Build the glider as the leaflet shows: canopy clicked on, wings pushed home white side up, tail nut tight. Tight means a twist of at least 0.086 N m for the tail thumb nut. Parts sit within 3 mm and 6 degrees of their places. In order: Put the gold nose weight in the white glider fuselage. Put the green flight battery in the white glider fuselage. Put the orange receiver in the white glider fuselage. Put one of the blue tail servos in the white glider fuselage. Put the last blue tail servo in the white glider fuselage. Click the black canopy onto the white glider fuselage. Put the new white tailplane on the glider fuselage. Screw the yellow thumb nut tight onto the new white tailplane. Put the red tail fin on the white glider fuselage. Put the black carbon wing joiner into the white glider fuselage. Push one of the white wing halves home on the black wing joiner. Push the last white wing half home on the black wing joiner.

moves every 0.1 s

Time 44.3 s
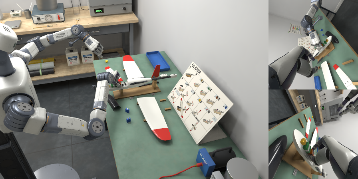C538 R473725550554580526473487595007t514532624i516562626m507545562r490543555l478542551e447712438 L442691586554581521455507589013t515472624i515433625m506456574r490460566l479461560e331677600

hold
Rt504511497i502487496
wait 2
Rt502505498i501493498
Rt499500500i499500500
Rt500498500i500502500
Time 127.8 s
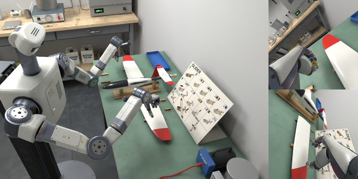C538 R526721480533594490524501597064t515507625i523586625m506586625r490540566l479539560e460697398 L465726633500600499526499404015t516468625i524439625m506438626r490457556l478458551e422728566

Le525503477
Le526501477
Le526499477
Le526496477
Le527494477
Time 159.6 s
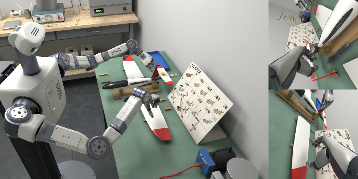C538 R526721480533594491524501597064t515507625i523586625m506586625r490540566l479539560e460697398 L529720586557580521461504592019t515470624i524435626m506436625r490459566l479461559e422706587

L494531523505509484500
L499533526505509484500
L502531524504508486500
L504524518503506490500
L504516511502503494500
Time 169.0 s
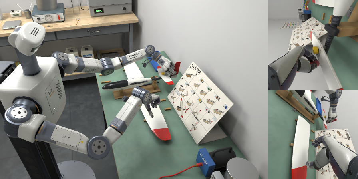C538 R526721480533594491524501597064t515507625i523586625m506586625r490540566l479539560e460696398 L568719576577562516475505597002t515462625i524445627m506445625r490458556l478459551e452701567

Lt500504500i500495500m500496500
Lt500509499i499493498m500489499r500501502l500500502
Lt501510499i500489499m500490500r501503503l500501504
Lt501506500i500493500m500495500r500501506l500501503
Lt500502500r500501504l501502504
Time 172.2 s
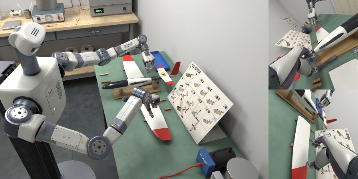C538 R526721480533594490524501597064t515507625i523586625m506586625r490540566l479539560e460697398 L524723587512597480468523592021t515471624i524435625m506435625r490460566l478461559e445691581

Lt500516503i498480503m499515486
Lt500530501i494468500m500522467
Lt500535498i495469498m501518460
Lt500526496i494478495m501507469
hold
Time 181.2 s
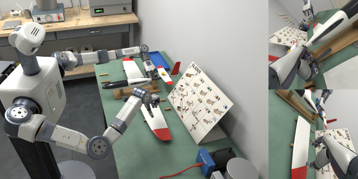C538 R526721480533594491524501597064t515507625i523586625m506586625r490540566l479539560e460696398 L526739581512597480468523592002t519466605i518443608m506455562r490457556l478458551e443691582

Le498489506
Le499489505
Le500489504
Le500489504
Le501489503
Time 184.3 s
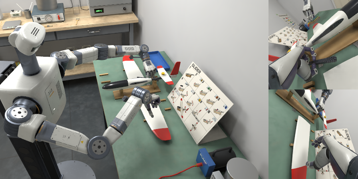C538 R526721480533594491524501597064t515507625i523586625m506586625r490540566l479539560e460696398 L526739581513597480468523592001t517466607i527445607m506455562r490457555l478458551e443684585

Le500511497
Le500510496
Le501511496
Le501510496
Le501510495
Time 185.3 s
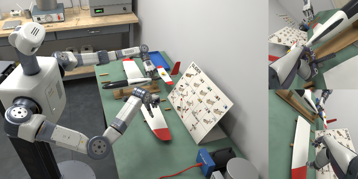C538 R526721480533594491524501597064t515507625i523586625m506586625r490540566l479539560e460696398 L526740581512597480468523592001t518466606i525444608m506455562r490457555l478458551e444693580

L496494504
L492489509
L488482512499498500500
L486479511497495500500
L486482509495490501500
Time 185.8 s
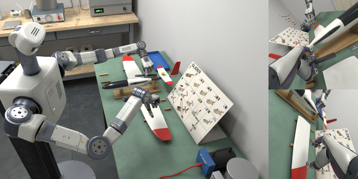C538 R526721480533594491524501597064t515507625i523586625m506586625r490540566l479539560e460696398 L522733585513597479465524591001t518466606i525444608m506455562r490457555l478458551e438692585

L486487506493486501500
L486492505493483500500
L486494504492483500500
L486495504492483499500
L487496504492483499500
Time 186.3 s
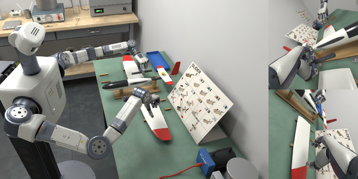C538 R526721480533594491524501597064t515507625i523586625m506586625r490540566l479539560e460696398 L515728588520594472441535573001t519466606i525444608m506455562r490457555l478458551e417693595

L487497503492483498500e460496512
L487498502492483498500e461503507
L486500503493483498500e462512501
L485500504493483497500e463515498
L485501504493483496500
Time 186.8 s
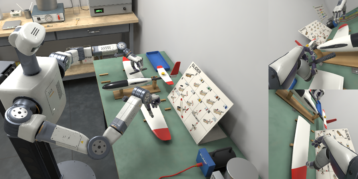C538 R526721480533594491524501597064t515507625i523586625m506586625r490540566l479539560e460697398 L508726589534588468424546545001t519466606i525444608m506455562r490457555l478458551e397695598

L485501503493483496500
L486501503494483496500
L486501503494483496500
L486502503494483495500
L485504503495483495500e468509489
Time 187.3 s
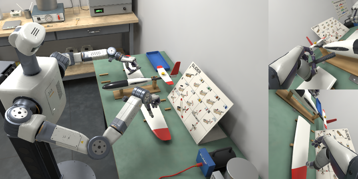C538 R526721480533594491524501597064t515507625i523586625m506586625r490540566l479539560e460697398 L502726591549582470418555517002t519466606i525444608m506455562r490457555l478458551e379703593

L486505502496484494500e471505490
L487506502496484494500e473504490
L490507501497488496500
L494508500498493497500
hold
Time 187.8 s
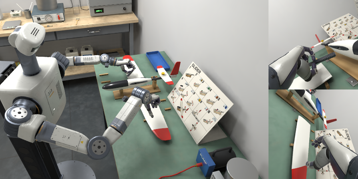C538 R526721480533594491524501597064t515507625i523586625m506586625r490540566l479539560e460697398 L496729592563575480422562492002t519466606i525444608m506455562r490457555l478458551e367706588

L500502500500499500500
hold
L500500500500500500500
hold
hold
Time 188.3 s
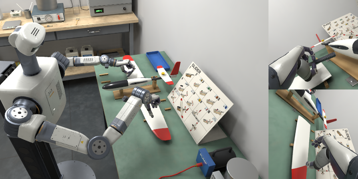C538 R526721480533594491524501597064t515507625i523586625m506586625r490540566l479539560e460697398 L496730592564575480423563490002t519466606i525444608m506455562r490457555l478458551e366706588

B500500502
B500500511
B500500527
B500500545
B500500557
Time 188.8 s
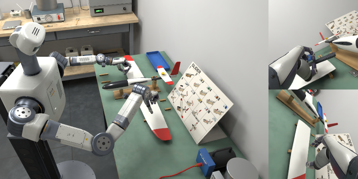C538 R525721491534594493517501599064t515507625i523586625m506586625r490540566l479539560e465697405 L486730601565575485424563484002t519466606i525444608m506455562r490457555l478458551e357706587

B500500560
B500500556
L500500499 B500500546
B500500529
hold
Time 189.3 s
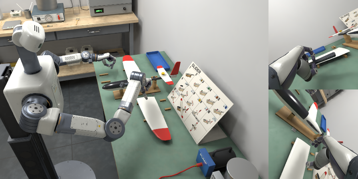C538 R517721520535594499499502600064t515507625i523586625m506586625r490540566l479539560e474697423 L459730620567575497428563471002t519466606i525444608m506455562r490457555l478458551e335706583

hold
hold
hold
hold
hold
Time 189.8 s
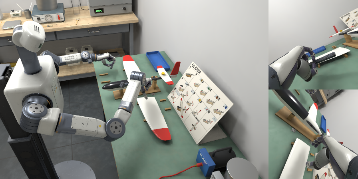C538 R517721520534594499499501600064t515507625i523586625m506586625r490540566l479539560e474697423 L459730620566575497428563471002t519466606i525444608m506455562r490457555l478458551e335706583

Le501506496
Le504515491
Le506522487
Le508525486
L500498500500500501500e506516491
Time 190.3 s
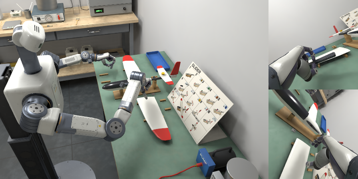C538 R517721520534594499499501600064t515507625i523586625m506586625r490540566l479539560e474697423 L459730620566575497428563471002t519466606i525444608m506455562r490457555l478458551e337714578

L501494498501499503500e500496503
L503493494501498507500e494476515
L506496489502497512500e496470521
L508501486503496515500e504483516
L508505486503494517500e512499509
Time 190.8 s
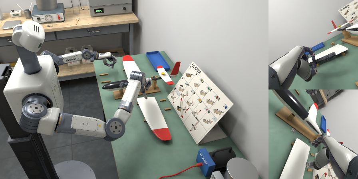C538 R517721520535594499499501600064t515507625i523586625m506586625r490540566l479539560e474697423 L460729616554584502420552469002t519466606i525444608m506455562r490457555l478458551e337707584

L507508488503493517500e518505508
L507510489503493518500e521502511
L507513490503494518500
L507514491503495517500
L506518491502495517500
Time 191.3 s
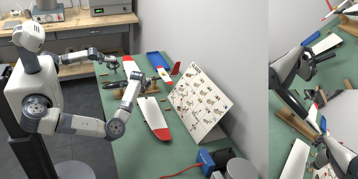C538 R517721520535594499499501600064t515507625i523586625m506586625r490540566l479539560e474697423 L463736611524597511411526462002t519466606i525444608m506455562r490457555l478458551e348707590

L506521492501494518500
L505523494501494517500
L504523497501495514500
L502521499501497509500
L500515499
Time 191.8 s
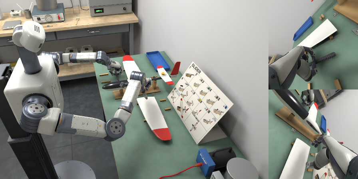C538 R517721520534594499499501600064t515507625i523586625m506586625r490540566l479539560e474697423 L464746609497599514411504454002t519466606i525444608m506455562r490457555l478458551e361703597

L499509499t502497499i497508494
L500504500t500499500i499501500
Lt500502500i501498500
Lt500504500i502496500
Lt499510500i501489500m500501502r500501502l500501501
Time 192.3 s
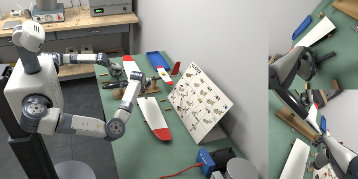C538 R517721520534594499499501600064t515507625i523586625m506586625r490540566l479539560e474697423 L464750608496599514411503454005t519468606i525442608m506455562r490457555l478458551e361704596

Li497489500m500501507r500501504l500501502
Lt499504500i495493500m500501508r500502507l501502506
Lt499500500i494498499m500501507l501501503
Li495500499m500500505r500501503l501502505
Lr500500502l500501504
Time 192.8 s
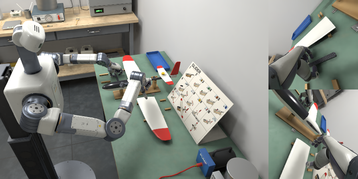C538 R517721520534594499499501600064t515507625i523586625m506586625r490540566l479539560e474697423 L464750608496599514411503454016t517475606i519432608m506457572r490460562l479460556e361704596

L500499500i498500500m500500502r500500502l500501503
L500496500r500500502l500500502
L500493500m500500501r500500502
L500493500
L500494500
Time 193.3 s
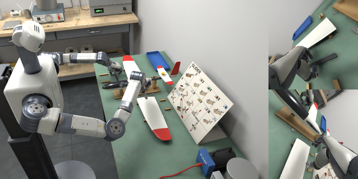C538 R517721520534594499499501600064t515507625i523586625m506586625r490540566l479539560e474697423 L464747608496599514411503454016t517475606i517432608m506457574r490460565l478461560e361703597

hold
hold
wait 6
L501500500
hold
hold
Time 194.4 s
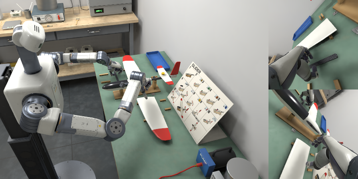C538 R517721520534594499499501600064t515507625i523586625m506586625r490540566l479539560e474697423 L464747608496599514411503454016t517475606i517432608m506456574r490460566l478461560e362703597

hold
L499500500498501500500t500499500i500501500
L499499502496503499500t500496499i500504499m500500498r500500499l501500499
L499499504495505499500t500498499i500502499m500500499r500500501l501500500
L498500504494506498500t500495498i500505498m500500498r500500498l500500498
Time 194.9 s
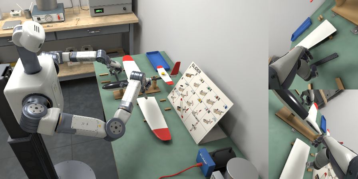C538 R517721520534594499499501600064t515507625i523586625m506586625r490540566l479539560e474697423 L464746609497599510410502457012t517472606i517434607m506456573r490460565l479461559e360701597

L498500504493507498500t500501501i500499501m500500501r500500501l500500501
L498500505492507498500t500501501
L499499506492506498500m500500502l500500501
L499501505492506498500
L499504503494506498500
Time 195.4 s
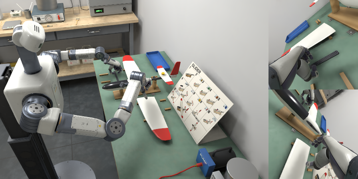C538 R517721520534594499499501600064t515507625i523586625m506586625r490540566l479539560e474697423 L463747611502600495405500470013t517472606i517433608m506457574r490460566l478461560e357699598

L499509502496504499500
L499512501497502499500
L500512500
L500508500500500500500
hold
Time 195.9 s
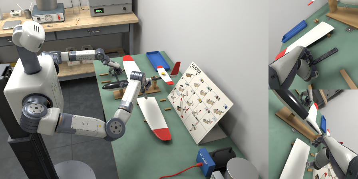C538 R517721520535594499499501600064t515507625i523586625m506586625r490540566l479539560e474697423 L463751611503600492404500472013t517473606i518433608m506457574r490460566l478461560e357701597

hold
Lt500495500i500505500
hold
hold
Li500505500
hold
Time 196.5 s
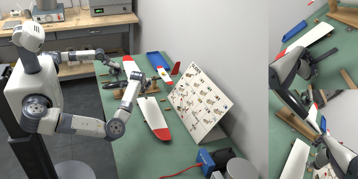C538 R517721520534594499499501600064t515507625i523586625m506586625r490540566l479539560e474697423 L463751611503600492404500472005t517468606i518438608m506457574r490460566l478461560e357701597

Lt500498500i500505500
Lt500497500i500500501
Lt500500499i500502499
Lt501497497i501505497m500500497r500500497l501500498
Lt501493496i501508495
Lm500500497r500500497l501500497
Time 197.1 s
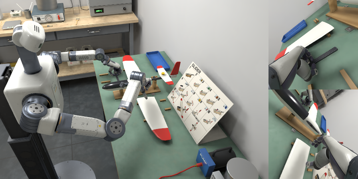C538 R517721520534594499499501600064t515507625i523586625m506586625r490540566l479539560e474697423 L463752611503600492404500472003t518467605i518441607m506457572r490460564l479461558e357701597

Lt501492497i502509497m500500497r500500497l501500497
Li502509496m500500497r500500497
Lm500500497r500500497l500500498
Lt500492496m500500497r500500497l500500498
hold
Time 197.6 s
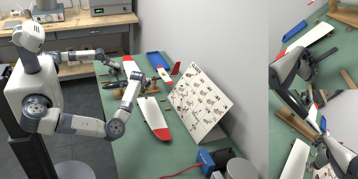C538 R517721520535594499499501600064t515507625i523586625m506586625r490540566l479539560e474697423 L463751611503600492404500472002t518466606i519442608m507456567r490460559l479461554e357701597

L500498500m500500497r500499497l500499498e500496502
L500494500e500494503
L501488500m500500497l500499498
L500485499
L500486500m500499498r499499499l500499499
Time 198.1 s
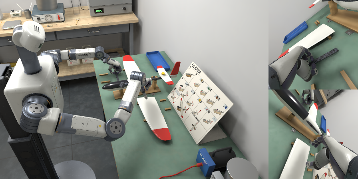C538 R517721520534594499499501600064t515507625i523586625m506586625r490540566l479539560e474697423 L463746611503600492404500472002t518466606i519442608m507456563r491459557l479460552e357699598

L500489500
L500493500
Lm500499500r500498499l500499499
L500500500
hold
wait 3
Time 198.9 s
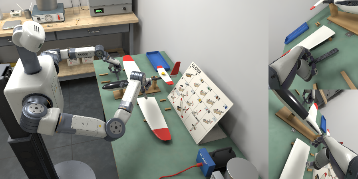C538 R517721520534594499499501600064t515507625i523586625m506586625r490540566l479539560e474697423 L463744611503600492404500472003t518466606i519442608m506455563r490457556l478458550e357698598

R501496493 L504494498499501500500
R503491483500500499500 L510487494497502499500
R504484468501499498500 L522481486495503498500
R503481456502498497500 L533479480492505497500
R501481449502498495500 L539481477491506497500
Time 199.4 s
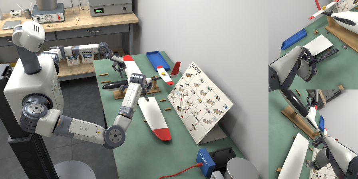C538 R519713505538592502497499600064t515507625i523586625m506586625r490540566l479539560e475697412 L474736604505598482402501478003t518466606i519442608m506455563r490457556l478458550e364694601

R499484448502497494500 L541485476490506497500
R496486447502497493500 L542489476489506497500
R495489445503497492500 L542493476489506497500
R495494443503497492500 L533499480492505498500
R496498442503496492500 L520504487496503499500
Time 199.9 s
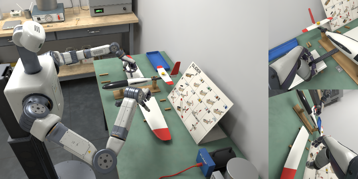C538 R517707476551585509491495599064t515507625i523586625m506586625r490540566l479539560e469699383 L494733592506594465401501488003t518466606i519442608m506455563r490457556l478458550e386702599

R499501444503497494500 L509504494498501499500
R501504448502498495500
R503506459501499497500
R504507473
R503504487
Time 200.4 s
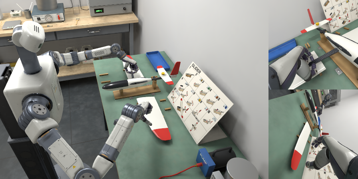C538 R518710454556582513488493599064t515507625i523586625m506586625r490540566l479539560e455699361 L495734591506593464401502488003t518466606i519442608m506455563r490457556l478458550e388704598

R502502496500500500500 L500501501
hold
hold
hold
L500500496
L501501493501500499500
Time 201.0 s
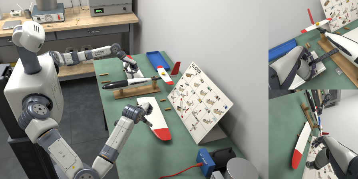C538 R518710454556582513488493599064t515507625i523586625m506586625r490540566l479539560e455699361 L495734591506593464401502488003t518466606i519442608m506455563r490457556l478458550e388704598

L502501493
L502501495
L502501498
L502502499
hold
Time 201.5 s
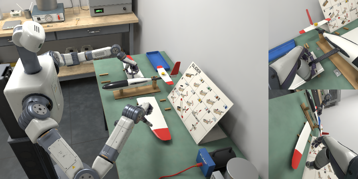C538 R518710454556582513488493599064t515507625i523586625m506586625r490540566l479539560e455699361 L496734589507593465401503488003t518466606i519442608m506455563r490457556l478458550e388705597

L501500500501499500500
L499497500504497501500
L497494499507495501500
L495493498508495501500
L495493498508495501500
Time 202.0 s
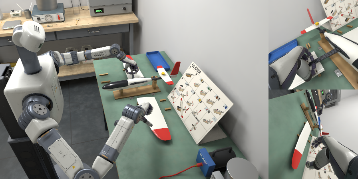C538 R518710454556582513488493599064t515507625i523586625m506586625r490540566l479539560e455699361 L496733589508596472401503483003t518466606i519442608m506455563r490457556l478458550e387703598

L495493498507495502500
R500500500 L496493499507495502500
L496493499508495501500
L496493498508495501500
L497494497506497501500
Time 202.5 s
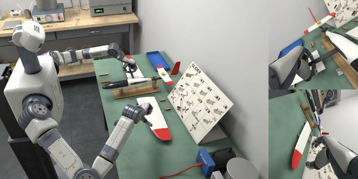C538 R518710454556582513488493599064t515507625i523586625m506586625r490540566l479539560e455699361 L493729588507599488404504474003t518466606i519442608m506455563r490457556l478458550e386700600

L498495495503498501500
L499497494
L500499494
L500500496501500500500
hold
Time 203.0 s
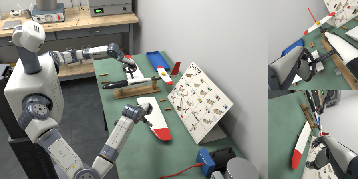C538 R518710454556582513488493599064t515507625i523586625m506586625r490540566l479539560e455699361 L493728586507599491404504472003t518466606i519442608m506455563r490457556l478458550e387700600

hold
hold
hold
L502500495t502492497
L503499490
L504500485
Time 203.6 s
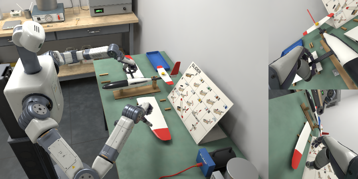C538 R518710454556582513488493599064t515507625i523586625m506586625r490540566l479539560e455699361 L493728584507599492404504472003t518466606i519442608m506455563r490457556l478458550e388701599

L504500482500500499500
L505500481
L505500481501501499500
L505500482
L505500482
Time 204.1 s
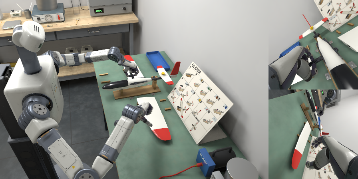C538 R518710454556582513488493599064t515507625i523586625m506586625r490540566l479539560e455699361 L496728573508599493404506473003t519466606i519442608m506455563r490457556l478458550e392705596

L504500484
L503500487t501494497i501507496
L502500493t500498499i500502499
Lt500501500i500499500
Lt500504501i500497500
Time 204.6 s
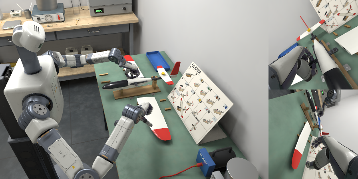C538 R518710454556582513488493599064t515507625i523586625m506586625r490540566l479539560e455699361 L497728569508599493404506473004t518467606i519441608m506455563r490457556l478458550e396707594

Lt500506502i500495500
Lt499508501i498492500m500501505r500502504l500502504
Lt499503499i498494500m500502507l500501503
Li499497500m500502507r500502507l501502506
Lm500500506r500501504l501501502
